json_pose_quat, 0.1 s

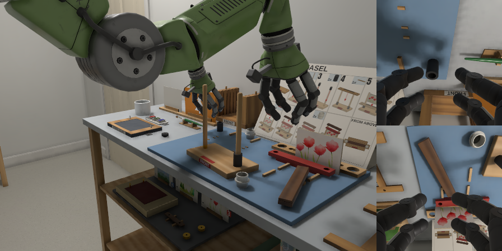R 508 -215 212, 34 -2 -94, 4 100 0, 30, tips 18 -23 146, 18 23 147, -18 23 146, -18 -23 146. L 699 251 98, 42 1 -91, -4 100 0, 38, tips 19 27 146, 18 -27 146, -18 -27 147, -18 27 146. Base. Camera -61 -593 381, 58 76 -29, 79 -62 -2
{"right": {"position": [0.508, -0.215, 0.212], "rotation": [0.173, 0.020, 0.985, -0.006], "gripper": 0.030, "thumb": [0.018, -0.023, 0.146], "index": [0.018, 0.023, 0.147], "middle": [-0.018, 0.023, 0.146], "ring": [-0.018, -0.023, 0.146]}, "left": {"position": [0.699, 0.251, 0.098], "rotation": [0.214, -0.019, 0.977, 0.002], "gripper": 0.038, "thumb": [0.019, 0.027, 0.146], "index": [0.018, -0.027, 0.146], "middle": [-0.018, -0.027, 0.147], "ring": [-0.018, 0.027, 0.146]}, "base": [0.000, 0.000, 0.000]}

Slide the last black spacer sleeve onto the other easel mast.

{"right": {"position": [0.508, -0.216, 0.212], "rotation": [0.173, 0.020, 0.985, -0.005], "thumb": [0.019, -0.023, 0.147]}, "left": {"position": [0.716, 0.239, 0.085], "rotation": [0.216, -0.031, 0.976, 0.003], "ring": [-0.018, 0.027, 0.147]}}
